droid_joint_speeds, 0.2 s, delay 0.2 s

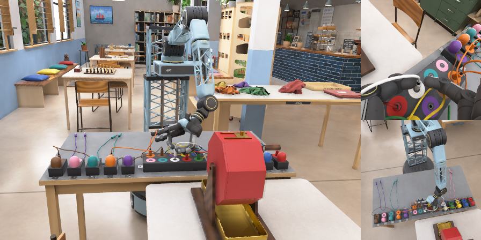R joints 3 65 2 90 82 -44 45, 867 -209 99, 37 -68 -63, -80 -58 16, 12, tips 0 -20 158, 30 123 159, 0 16 160, -30 125 157. Torso joints 641. Base. Camera 1984 -549 614, -91 29 -31, 30 95 4

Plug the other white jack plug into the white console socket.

[0.00, 0.02, 0.00, -0.01, -0.01, 0.00, 0.02, 1.00, 0.000, 0.000, 0.000, 0.000, 0.000, 0.000, 0.000, -0.014, 0.000, 0.000, 0.000, 0.000, 0.000, 0.000, 0.000, 0.00]
